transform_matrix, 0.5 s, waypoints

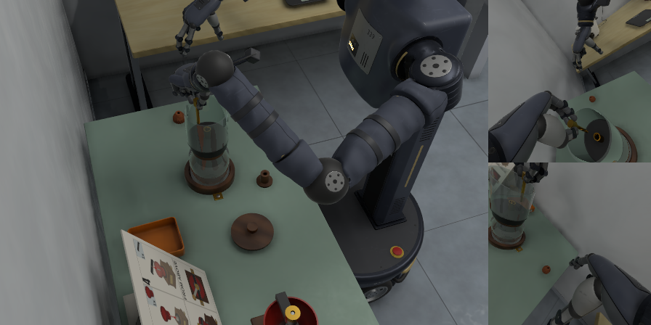R 470 -240 212, 0 0 -100, 97 26 0, 96, tips 15 -12 123, 24 106 124, 7 107 125, -10 40 66, -21 39 60. L 554 35 272, 2 -8 -100, -26 96 -8, 9, tips 15 -33 124, 24 -57 125, 6 -57 125, -10 -43 56, -22 -42 51. Camera 725 893 1107, -20 -60 -77, -95 31 1
right matrix: -0.262 0.965 0.000 0.470 0.965 0.262 0.002 -0.240 0.002 0.001 -1.000 0.212; gripper: 0.096; thumb: 0.015 -0.012 0.123; index: 0.024 0.106 0.124; middle: 0.007 0.107 0.125; ring: -0.010 0.040 0.066; little: -0.021 0.039 0.060
left matrix: -0.966 -0.260 0.016 0.554 -0.260 0.962 -0.081 0.035 0.006 -0.082 -0.997 0.272; gripper: 0.009; thumb: 0.015 -0.033 0.124; index: 0.024 -0.057 0.125; middle: 0.006 -0.057 0.125; ring: -0.010 -0.043 0.056; little: -0.022 -0.042 0.051

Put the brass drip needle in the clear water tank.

right middle: 0.007 0.106 0.125; little: -0.022 0.039 0.059
left matrix: -0.965 -0.262 -0.027 0.539 -0.261 0.964 -0.052 0.044 0.040 -0.043 -0.998 0.258; gripper: 0.000; thumb: 0.015 -0.041 0.122; index: 0.023 -0.054 0.124; middle: 0.006 -0.052 0.123; little: -0.021 -0.041 0.051
